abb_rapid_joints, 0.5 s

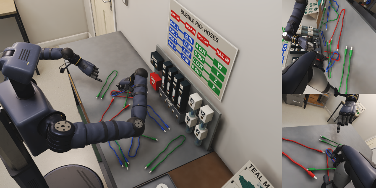R joints 70 21 -63 75 96 -81 -54, 555 -20 98, 0 0 -100, -20 98 0, 33, tips 15 14 109, 15 80 110, 6 43 74, -10 40 66, -21 39 60. L joints 52 72 -56 123 83 -45 -55, 498 218 116, 57 2 -82, -3 100 0, 72, tips 15 12 123, 15 -106 124, 6 -43 74, -10 -40 66, -22 -39 59. Torso joints 673. Base. Camera -78 -871 1157, 47 53 -71, 75 -66 0
T_ROB_R: MoveAbsJ [69.8,21.1,-62.9,74.8,96.2,-81.0,-54.3], vmax, fine, tool0;
T_ROB_R: g_MoveTo 32.9;
T_ROB_R: Set_thumb [15.4,13.9,109.3];
T_ROB_R: Set_index [15.3,80.1,109.9];
T_ROB_R: Set_middle [6.3,43.4,74.5];
T_ROB_R: Set_ring [-10.1,40.2,66.3];
T_ROB_R: Set_little [-21.1,38.7,60.0];
T_ROB_L: MoveAbsJ [51.6,71.5,-55.6,122.6,83.3,-45.0,-55.0], vmax, fine, tool0;
T_ROB_L: g_MoveTo 71.7;
T_ROB_L: Set_thumb [15.1,12.3,123.0];
T_ROB_L: Set_index [15.3,-105.6,123.7];
T_ROB_L: Set_middle [6.0,-43.3,74.0];
T_ROB_L: Set_ring [-9.7,-39.9,66.5];
T_ROB_L: Set_little [-21.6,-39.3,59.4];
Set_torso [672.7];
Set_base [0.0,0.0,0.0];

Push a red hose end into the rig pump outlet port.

T_ROB_R: MoveAbsJ [71.5,5.0,-65.7,59.7,97.6,-86.9,-61.2], vmax, fine, tool0;
T_ROB_R: g_MoveTo 18.3;
T_ROB_R: Set_thumb [16.2,22.2,106.2];
T_ROB_R: Set_index [17.2,68.3,108.1];
T_ROB_R: Set_middle [6.3,43.4,74.6];
T_ROB_R: Set_ring [-10.3,40.3,65.5];
T_ROB_R: Set_little [-21.1,38.7,58.9];
T_ROB_L: MoveAbsJ [51.6,71.6,-55.6,122.7,83.4,-45.0,-55.0], vmax, fine, tool0;
T_ROB_L: g_MoveTo 71.6;
T_ROB_L: Set_thumb [15.0,12.0,123.1];
T_ROB_L: Set_index [15.4,-105.7,124.1];
T_ROB_L: Set_middle [6.0,-43.0,74.5];
T_ROB_L: Set_ring [-9.8,-40.0,66.3];
T_ROB_L: Set_little [-21.5,-39.3,59.4];
